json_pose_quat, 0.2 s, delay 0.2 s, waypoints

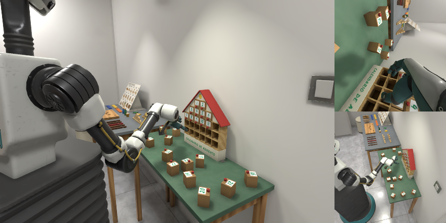R 675 -207 150, 67 -42 -62, 51 86 -3, 53, tips 15 12 124, 23 81 125, 6 81 126, -10 40 66, -21 39 60. Base. Camera -265 -606 506, 86 45 -24, 46 -89 -2
{"arm": {"position": [0.675, -0.207, 0.150], "rotation": [0.419, 0.232, 0.868, -0.128], "gripper": 0.053, "thumb": [0.015, 0.012, 0.124], "index": [0.023, 0.081, 0.125], "middle": [0.006, 0.081, 0.126], "ring": [-0.010, 0.040, 0.066], "little": [-0.021, 0.039, 0.060]}, "base": [0.000, 0.000, 0.000]}

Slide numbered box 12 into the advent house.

{"arm": {"position": [0.690, -0.105, 0.126], "rotation": [0.244, 0.213, 0.944, -0.062], "gripper": 0.054, "thumb": [0.015, 0.012, 0.125], "little": [-0.021, 0.039, 0.059]}, "base": [0.000, 0.000, 0.001]}
